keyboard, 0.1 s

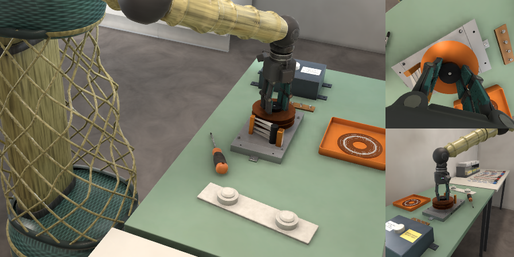R 267 789 1369, 0 100 0, 93 0 37, 43. Camera 1701, 2 54 84, 100 -3 0

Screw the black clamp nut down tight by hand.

> e11 x9
